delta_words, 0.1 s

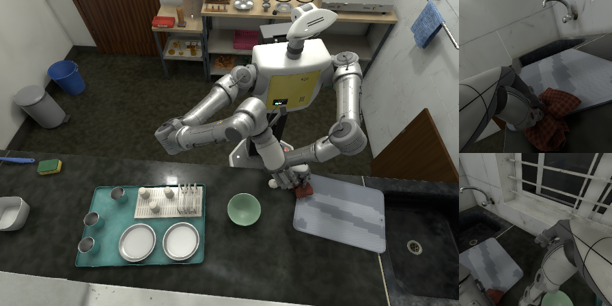R 182 721 382, 45 88 16, 21 7 -98, 104, tips 9 -10 133, 25 112 135, 7 113 135, -11 113 131. L 343 1113 492, 26 92 -31, -95 30 12, 0, tips 17 -42 134, 26 -56 136, 4 -53 136, -11 -51 129. Base. Camera 1137, -1 86 52, 100 1 0

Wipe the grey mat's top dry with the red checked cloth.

R right 3 tipaway 0t500500500i500500500r500500500 L right 60 down 4 near 13 ccw 3t504464482i494524488m502513493r500500500
